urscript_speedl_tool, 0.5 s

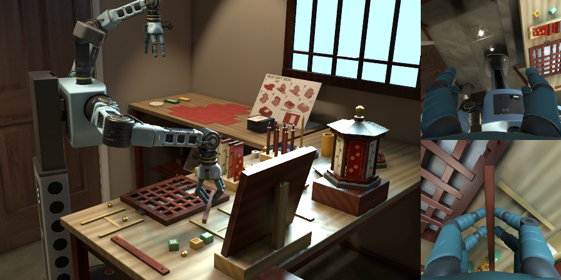R 12 695 1495, 6 100 -2, 99 -7 -14, 9, tips 18 -13 129, 19 11 129, -19 12 129, -19 -13 130. L -247 262 2107, 0 100 0, 45 0 -90, 112, tips 19 66 131, 19 -66 131, -19 -66 131, -19 66 131. Base. Camera 765, 0 30 95, 100 -2 0

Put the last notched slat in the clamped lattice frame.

speedl(in_tool([0.264, -0.120, -0.004, 0.27, -0.06, -1.13]), a=5) # right
rq_move(255) # right
set_thumb([0.000, 0.000, 0.000]) # right
set_index([0.000, 0.000, 0.000]) # right
set_middle([0.000, 0.000, 0.000]) # right
set_ring([0.000, 0.000, 0.000]) # right
speedl(in_tool([0.000, 0.000, 0.000, 0.00, 0.00, 0.00]), a=5) # left
rq_move(0) # left
set_thumb([0.000, 0.000, 0.000]) # left
set_index([0.000, 0.000, 0.000]) # left
set_middle([0.000, 0.000, 0.000]) # left
set_ring([0.000, 0.000, 0.000]) # left
set_base([0.000, 0.000, 0.000])
